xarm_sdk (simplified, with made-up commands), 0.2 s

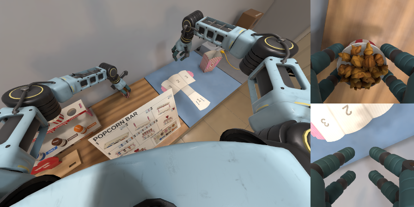R 648 -291 239, 26 -1 -97, 11 99 2, 17, tips 19 -17 131, 19 17 131, -19 17 131, -19 -17 131. L 587 102 75, 11 -14 -98, -78 -63 0, 45, tips 19 30 131, 19 -31 131, -19 -32 131, -19 31 132. Base. Head -13 62. Camera 119 -15 682, 46 -11 -88, -22 -97 0
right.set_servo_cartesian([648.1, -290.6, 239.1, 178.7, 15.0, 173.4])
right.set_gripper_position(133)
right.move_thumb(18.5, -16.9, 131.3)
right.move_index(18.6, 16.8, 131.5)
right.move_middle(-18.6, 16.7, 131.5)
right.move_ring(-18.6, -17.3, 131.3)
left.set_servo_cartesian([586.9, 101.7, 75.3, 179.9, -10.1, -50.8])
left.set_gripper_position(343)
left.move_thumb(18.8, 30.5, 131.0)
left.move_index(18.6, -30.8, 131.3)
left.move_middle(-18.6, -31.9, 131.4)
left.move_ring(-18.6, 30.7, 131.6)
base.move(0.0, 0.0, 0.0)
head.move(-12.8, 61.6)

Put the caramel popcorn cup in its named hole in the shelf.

right.set_servo_cartesian([648.1, -290.4, 239.2, 178.7, 14.9, 173.4])
right.set_gripper_position(136)
right.move_thumb(18.5, -17.2, 131.5)
right.move_index(18.6, 16.9, 131.4)
right.move_middle(-18.6, 16.8, 131.4)
right.move_ring(-18.6, -17.3, 131.2)
left.set_gripper_position(209)
left.move_thumb(18.7, 21.2, 129.5)
left.move_index(18.6, -18.3, 128.8)
left.move_middle(-18.6, -18.2, 128.9)
left.move_ring(-18.6, 18.1, 129.1)
base.move(0.0, -0.1, 0.0)
